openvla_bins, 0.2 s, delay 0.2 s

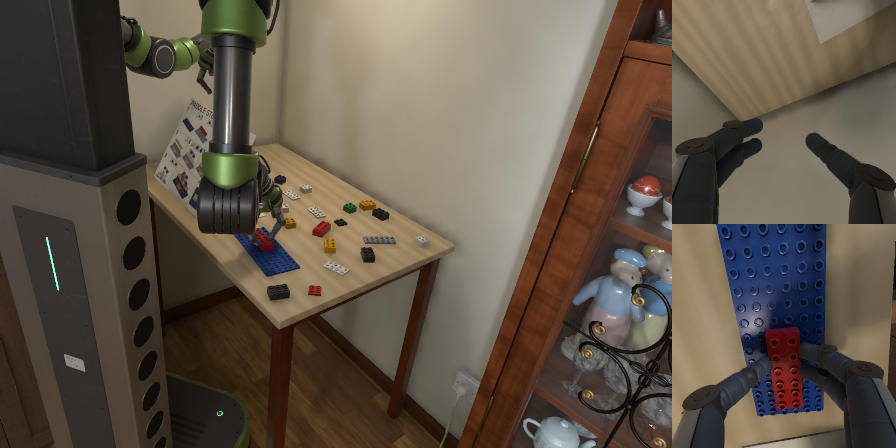R -197 37 1273, -13 87 47, -84 16 -52, 25, tips 0 -20 144, 12 22 146, -12 22 146. L -415 -473 1637, 0 64 76, -100 6 -5, 44, tips 0 31 145, 12 -30 147, -12 -30 147. Base. Camera 698, 11 -87 -48

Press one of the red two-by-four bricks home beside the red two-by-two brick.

127 131 129 128 128 128 21 128 128 128 128 128 128 128 128 128 128 128 128 128 128 128 90 128 128 128 128 128 128 128 128 128 128 128 128
